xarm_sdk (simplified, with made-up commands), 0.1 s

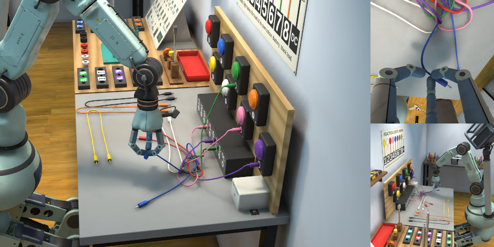R 370 -196 89, -2 -12 -99, -23 -97 13, 10, tips 0 -23 133, 8 2 136, -8 2 136. Base. Camera 202 -1495 988, 18 84 -52, 98 -19 4
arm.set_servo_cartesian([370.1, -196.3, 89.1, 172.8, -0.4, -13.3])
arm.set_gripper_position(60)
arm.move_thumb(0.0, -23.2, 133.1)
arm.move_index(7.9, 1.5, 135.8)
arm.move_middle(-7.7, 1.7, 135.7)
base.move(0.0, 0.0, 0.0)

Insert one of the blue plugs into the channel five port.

arm.set_servo_cartesian([379.5, -171.1, 99.1, 172.8, -0.4, 5.7])
arm.set_gripper_position(0)
arm.move_thumb(0.0, -22.6, 132.9)
arm.move_index(-3.7, 0.6, 129.2)
arm.move_middle(4.0, -0.6, 128.6)
base.move(0.2, 0.0, 0.0)
